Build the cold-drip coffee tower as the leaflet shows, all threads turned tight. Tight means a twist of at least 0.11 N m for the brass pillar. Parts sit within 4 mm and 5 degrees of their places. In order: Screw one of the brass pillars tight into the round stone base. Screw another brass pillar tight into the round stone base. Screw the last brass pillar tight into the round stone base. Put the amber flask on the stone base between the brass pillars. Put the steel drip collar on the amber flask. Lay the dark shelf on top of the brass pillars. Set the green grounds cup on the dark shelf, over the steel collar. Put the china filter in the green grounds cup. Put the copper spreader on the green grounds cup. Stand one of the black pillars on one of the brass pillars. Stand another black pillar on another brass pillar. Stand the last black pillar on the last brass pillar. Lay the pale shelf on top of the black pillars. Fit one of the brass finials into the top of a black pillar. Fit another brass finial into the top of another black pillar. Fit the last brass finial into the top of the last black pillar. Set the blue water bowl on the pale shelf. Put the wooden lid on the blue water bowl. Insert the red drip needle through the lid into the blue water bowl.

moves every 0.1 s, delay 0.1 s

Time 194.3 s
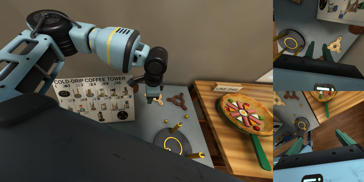C552 R607525257500600499594500466110e621494185 L514597313500600500498500600028e439528325 E520552

L507506525500476500540
L510509539500464500540
L511511547500456500527e510506500
L507512549500451500500e510506500
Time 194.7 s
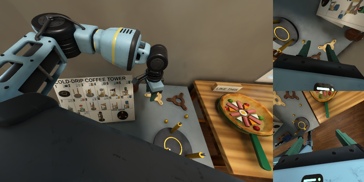C552 R607525257500600499594499466110e621493185 L517600326500600500458500591067e442530325 E520552

L501512548501450500500e506506500
L494512545501450500500e502509501
L488511545501450500500e499508501
L481512543500449500500e495508501
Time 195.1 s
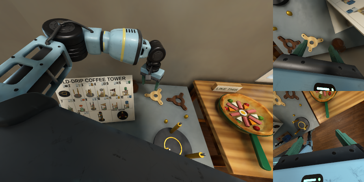C552 R607525257500600499594500466110e621494185 L516605346500600500407500537072e444534325 E520552

L477512540500450500500e492507501
L470512537501451500500e488507502
L465513534501455500500e482506501
L462515530501470500500e480507501
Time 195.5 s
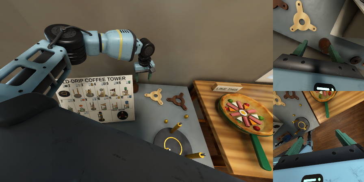C552 R607525257500600499594500466110e621494185 L505610364500600500407500463072e439537326 E520552

L463520524500485500500e482511501
L477523514500495500500
L492521505
L500515499
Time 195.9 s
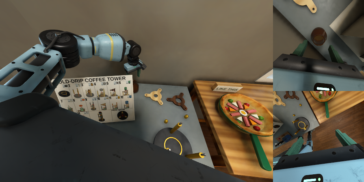C552 R607525257500600499594500466110e621494185 L492620372500600500417500444072e435542326 E520552

L501504500
hold
hold
L500508499
